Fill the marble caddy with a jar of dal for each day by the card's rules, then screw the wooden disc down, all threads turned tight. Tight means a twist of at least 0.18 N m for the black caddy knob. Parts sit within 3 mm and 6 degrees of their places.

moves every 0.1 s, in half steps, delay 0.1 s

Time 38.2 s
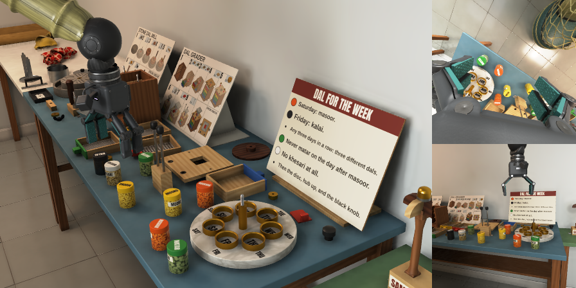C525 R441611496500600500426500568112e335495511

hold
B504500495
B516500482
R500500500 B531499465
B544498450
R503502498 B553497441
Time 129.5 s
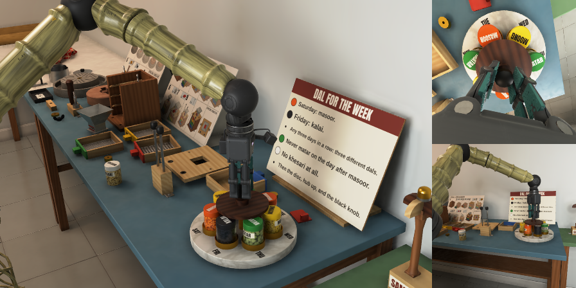C525 R509654520500600500480499402031e413550578

R500500500500500500500
hold
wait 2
R500500500500500500500
hold
hold
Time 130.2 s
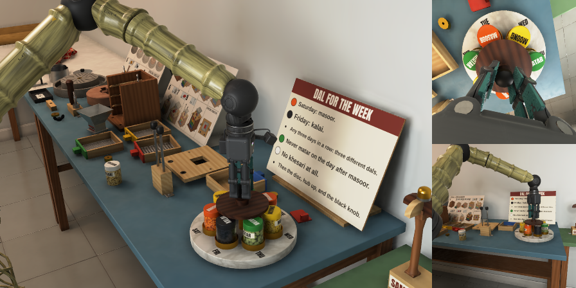C525 R509654520500600500479499402031e413550578

hold
R500498500500478500519
R501498502500456500500
R502498499500428500500
R499498498500404500500
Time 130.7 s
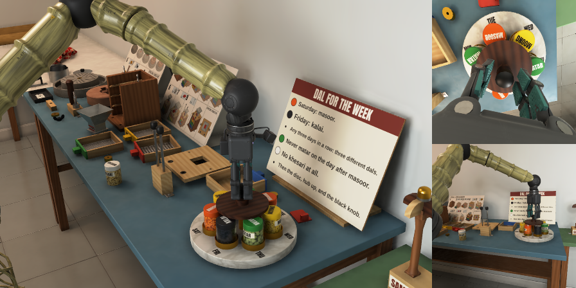C525 R509654521500600499500499400050e413548576

R499498498500392500500e496454451
R499498498500392500500
R498500501500392500500
R498500501500390500500
R499498498500390500500
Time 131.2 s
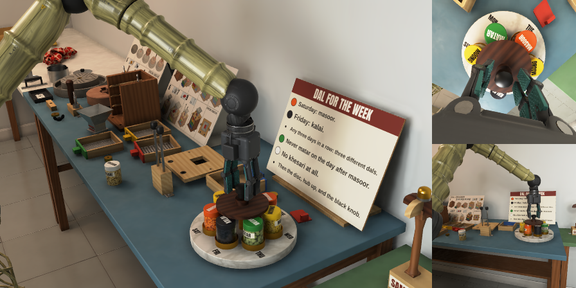C525 R509654520500600499584499445050e412536563

R499498498500392500500
R500498500500392500500e502464424
R500498500500392500500
R498500501501392502500
R498500501501392502500
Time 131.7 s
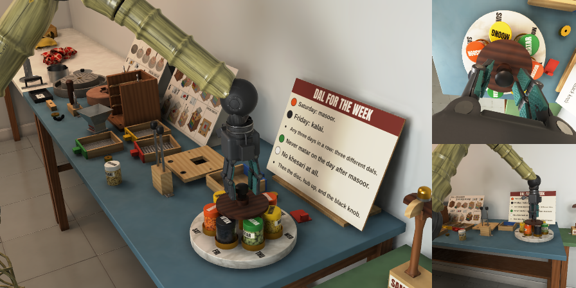C525 R509653520501600500594499533050e412526542

R500498500500392500500
R500498500500392500500
R498500501500392500500
R500500500500392500500
R499500498501394502500
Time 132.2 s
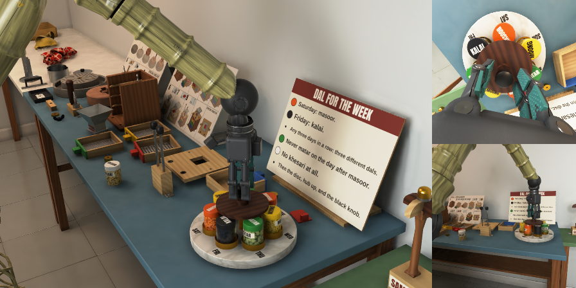C525 R509653520500600500512500599050e413521518

R498498501501392502500
R498500501500392500500
R498500501500392500500
R498498501500392500500
R500498500503394500500
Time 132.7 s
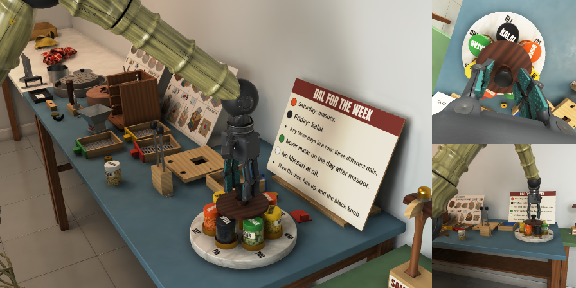C525 R509653520500600500422500563050e416522494

R500500500501392502500
R500500500500392500500
R498500501500392500500
R498498501500392500500
R498498501500392500500
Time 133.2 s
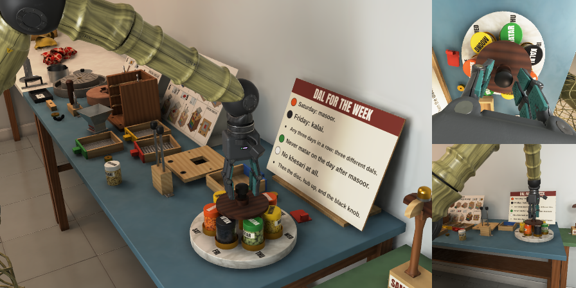C525 R509653520499600500405499469050e419530472

R498500501501390502500
R498500501501390502500
R500500500500392500500
R500500503500394500500
R500498503500396500500
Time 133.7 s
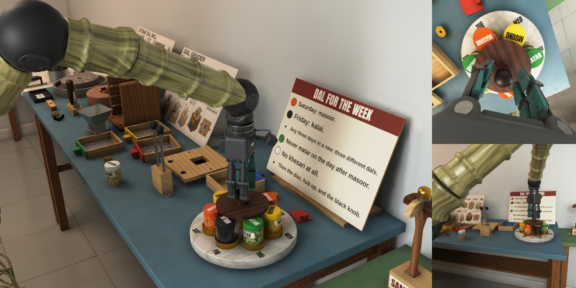C525 R509653520500600499477499403050e422542455

R498498501500414500500
R498500501501440502500
R498500501501468502500
R501498502500488500500
R498498501
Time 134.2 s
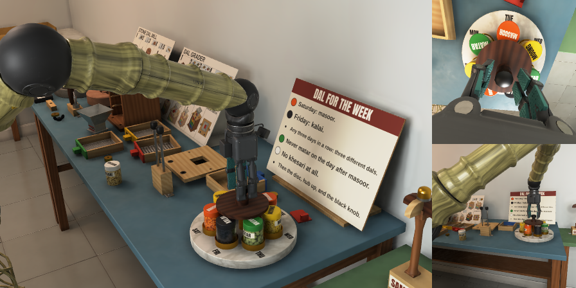C525 R509653520500600500534500406050e424550447

hold
hold
hold
R500500500500506500474
R500498500500514500500
R498498501500534500500e497492507
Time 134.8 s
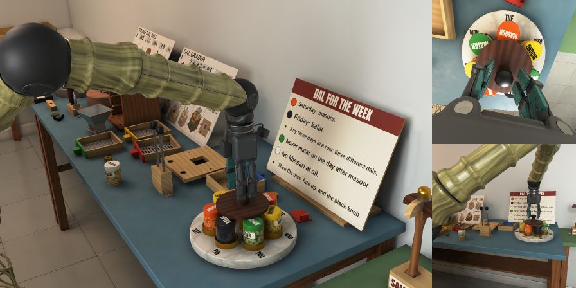C525 R509653520500600499534499406049e424549447

R498498501500556500500
R498498501500580500500
R498500501499598498500
R498500501499604498500
R498500501500608500500
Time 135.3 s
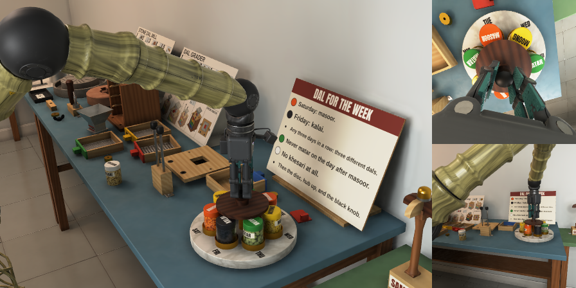C525 R509653520500600500475500403030e423543454

R497500500498606501500e488456558
R497500500497606500500
R497500500497608500500
R497500500498606501500
R497500500498606501500
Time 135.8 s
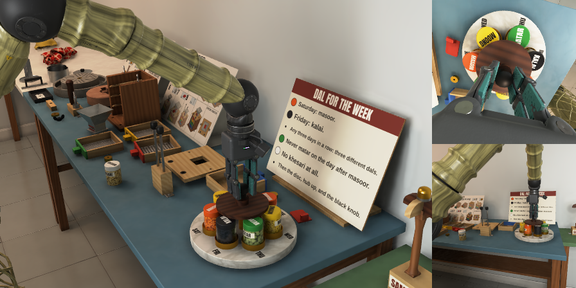C525 R509653520500600501405500468030e419531470

R497500500498606501500
R497500500498608501500
R497500500498606501500
R497500500498606501500
R497500500498606501500
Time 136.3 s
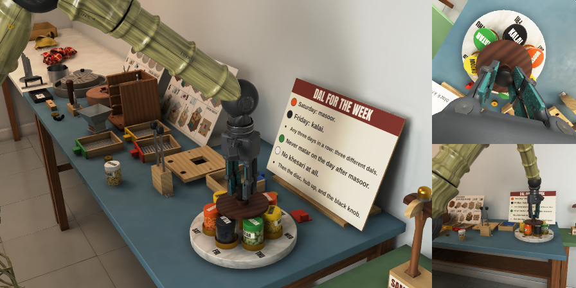C525 R509653520500600501416500554030e416523491

R497500500498606501500e492492585
R497500500500606503500
R497500500500606503500
R497500500498606501500
R497500500498608501500
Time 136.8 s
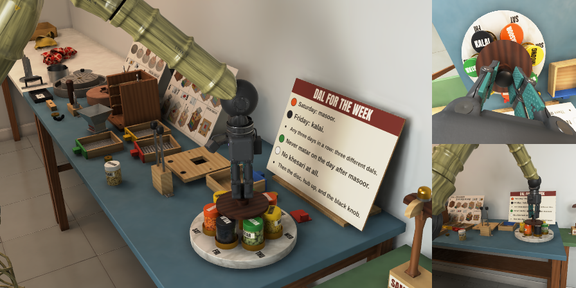C525 R509653520501600501508499600030e414520514

R497500500498608501500
R496500498498606501500
R496500498498606501500
R496500498498606501500
R497500500498606501500
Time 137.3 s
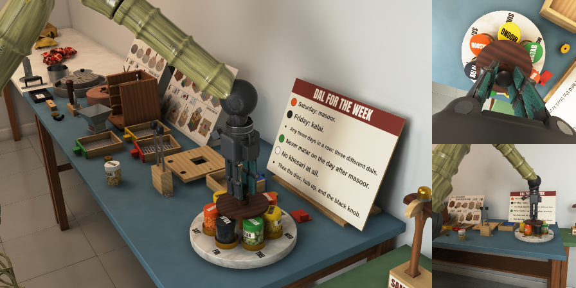C525 R509654520501600501588499547030e412524538

R497500500498606501500
R496500498500608500500
R496500498500606500500
R496500498498606501500
R497500500498606501500
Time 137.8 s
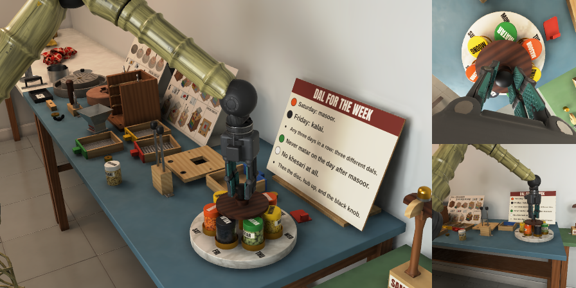C525 R509654520501600500592499461030e412533558

R497500500500608503500
R497500500501606502500e505554561
R497500500500602500500
R497500500498584501500
R497500500498562501500
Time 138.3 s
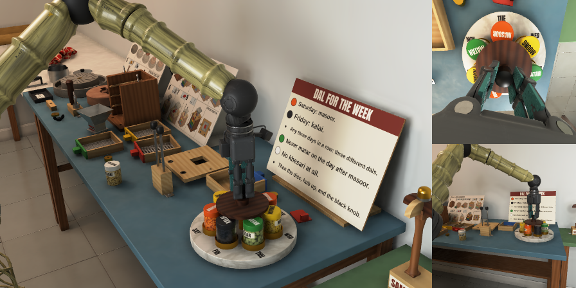C525 R509654520501600500509500400030e412546575

R497500500500534500500
hold
hold
R497500500500480503519
R497500500498458501500
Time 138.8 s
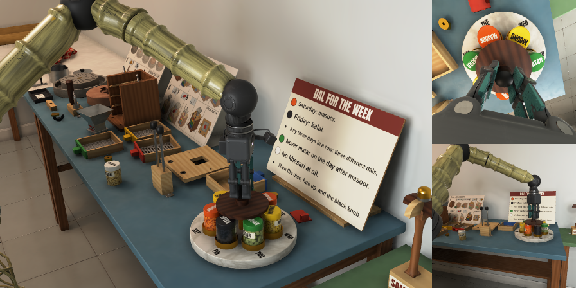C525 R509654520501600500480500402030e413550578

R497500500500428500500
R497500500500404500500e497460458
R499500498500394500500
R500500500500392500500
R500498500500392500500
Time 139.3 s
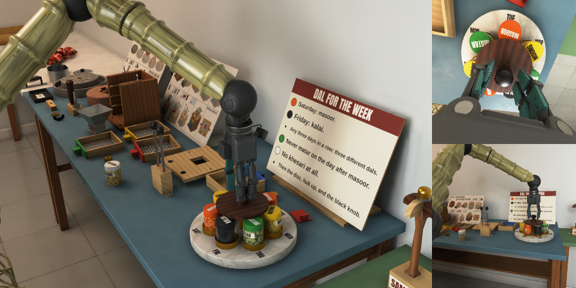C525 R509654520500600499547499412049e412542569

R498498501500392500500
R498498501500392500500e502460434
R500498500500390500500
R500500500500392500500
R500500500500392500500
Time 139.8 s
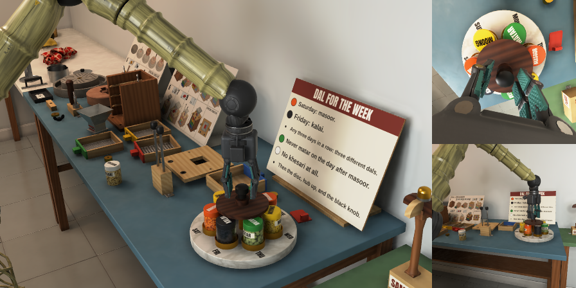C525 R509654520501600500600499493049e412530551

R500500500500390500500
R500498500500390500500
R500498500500392500500
R500500500500394500500
R498500501500392500500
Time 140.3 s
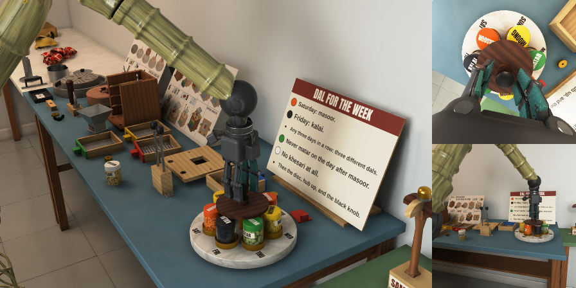C525 R509654520501600500559499581049e413522528

R498500501500392500500
R498500501500392500500
R500498500500392500500
R500498500501392502500
R500500500501392502500
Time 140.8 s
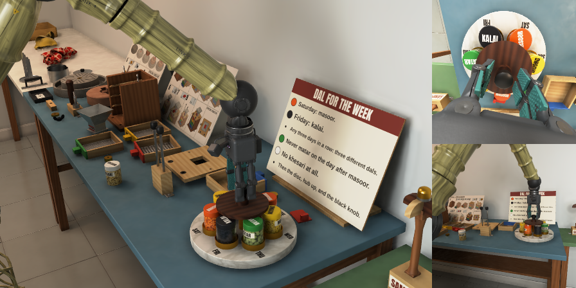C525 R509654520500600500462500593049e415521504

R500500500500390500500
R498500501500392500500
R498500501500394500500
R498500501500394500500
R498500501500392500500
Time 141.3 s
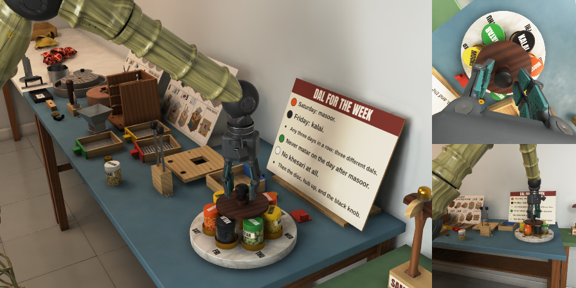C525 R509654520499600500402499518049e418527481

R501500502500390500500
R500498500500390500500
R498500501501392502500
R498500501501394502500
R501500502500392500500
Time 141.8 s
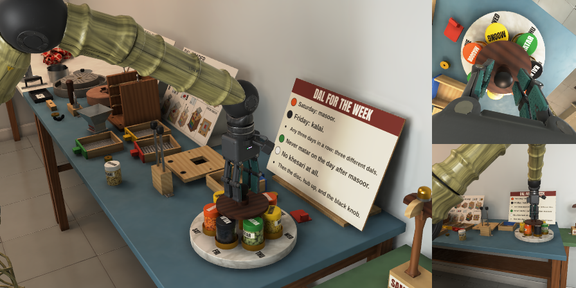C525 R509654520499600499433499426049e421537461

R501498502500392500500
R498498501500396500500
R498500501500414500500
R498500501500438500500
R498500501501468502500
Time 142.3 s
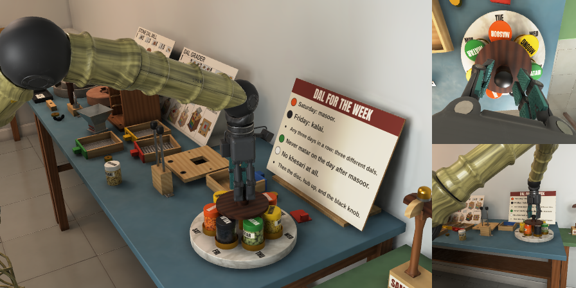C525 R509654519500600499520499402049e424548449

R498498501500490500500
hold
R500498503500500500500
hold
hold
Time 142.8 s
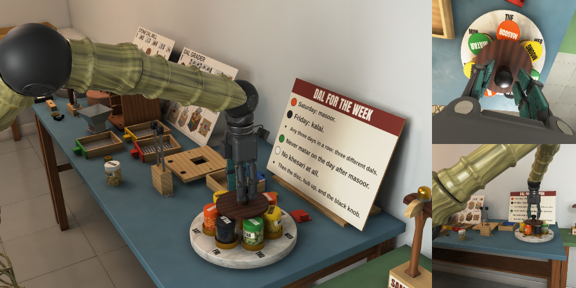C525 R509654520500600499535499406049e424550447

R498500501500506500474e499504496
R498498501500514500500
R498498501500534500500
R498498501500556500500
R498500501500580500500
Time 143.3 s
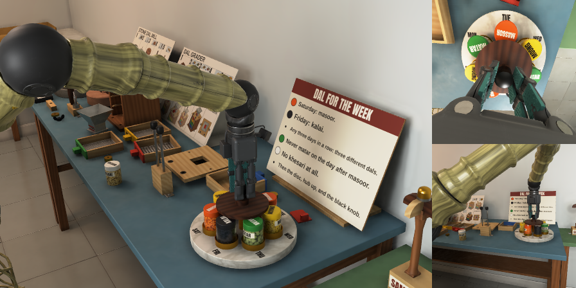C525 R509654520500600499523500403031e424549448

R498500501499598498500
R497500500499606498500e488456548
R497500500500606500504
R497500500500606500500
R497500500498606501500
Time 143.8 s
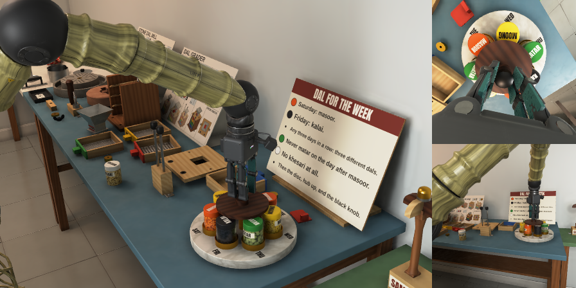C525 R509654520500600500440500420030e422539459

R497500500498608501500
R497500500497608500500
R497500500498608501500
R497500500498606501500
R497500500498606501500
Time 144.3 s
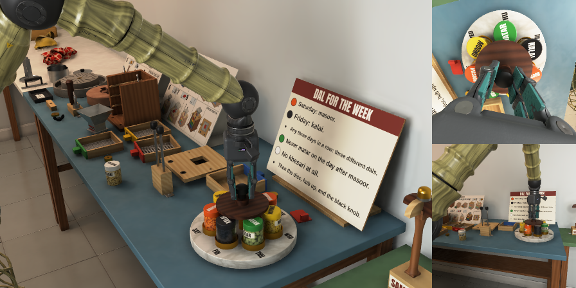C525 R509654520500600501400500507030e418528478

R497500500497606502500
R497500500497606502500e491480586
R497500500498606501500
R497500500498606501500
R497500500498606501500
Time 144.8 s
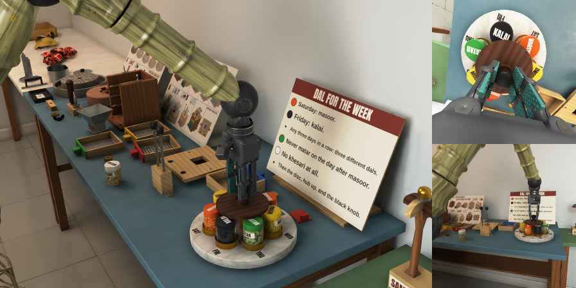C525 R509654520500600501443499582030e415521499

R497500500498606501500
R497500500498606501500
R497498500498606501500
R497498500498606501500
R497498500498606501500
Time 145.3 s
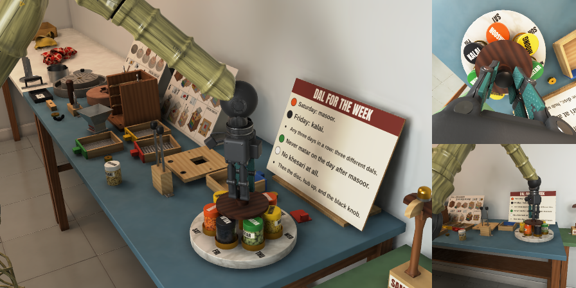C525 R509654520501600501546499589030e413521523

R497498500498608501500
R498498501498606501500
R498498501498606501500
R500498500498608501500
R500498500498608501500
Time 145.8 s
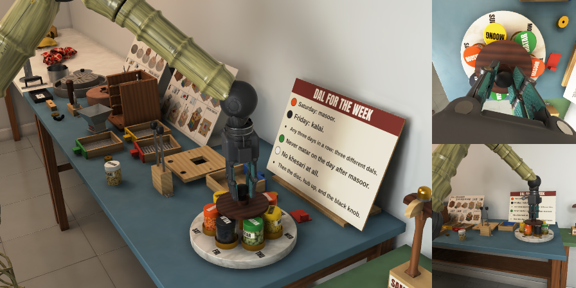C525 R509654520501600501599499510030e412528546

R500498500498606501500
R500498500498606501500
R500498500498606501500
R500498500500606500500
R500498500500606500500e504552559
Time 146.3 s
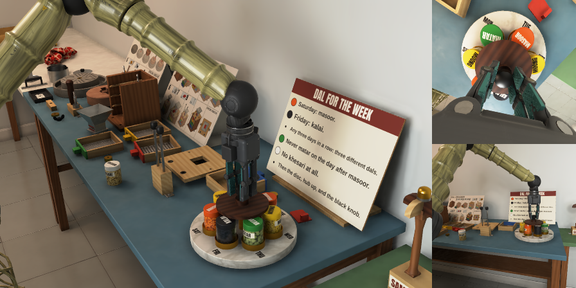C525 R509655520500600500562500422030e412539565

R500498500500602500500
R500498500498584501500
R500498500498560501500
R500496500500532500500
hold
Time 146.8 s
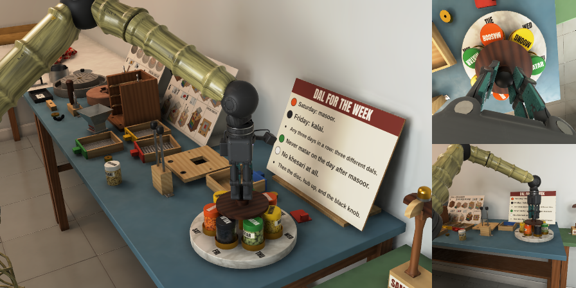C525 R509655520500600500485500401030e413549577

hold
R500496500500482500519
R500496500498460501500
R500498500498428501500e498474474
R497502500500404500500
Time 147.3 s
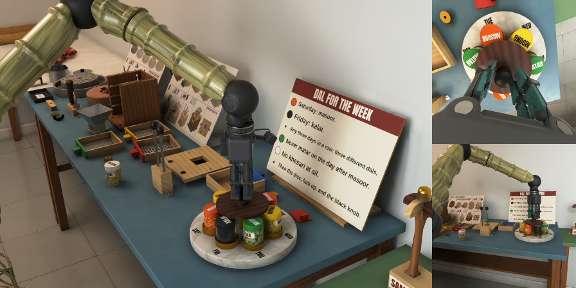C525 R509654520500600500489500401040e413548576

R497502500500392500500
R499498498500392500500
R500498500500392500500e499454441
R498500501500394500500
R498500501500392500500
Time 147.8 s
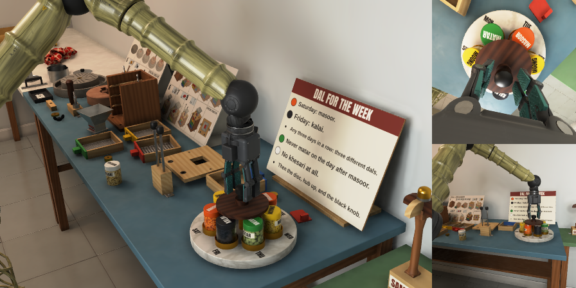C525 R509654520500600499578499438049e412537562

R499498498500390500500
R499498498501392502500
R500498500501392502500
R500498500500392500500
R500500500500394500500
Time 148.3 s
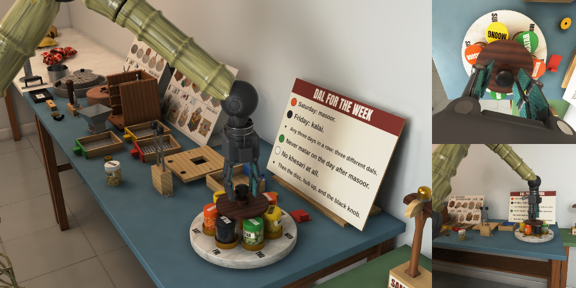C525 R509654520500600500594500533049e413526542

R498500501500392500500
R498500501500392500500e503486416
R497498500501392502500
R498498501501392502500
R500498500502394499500
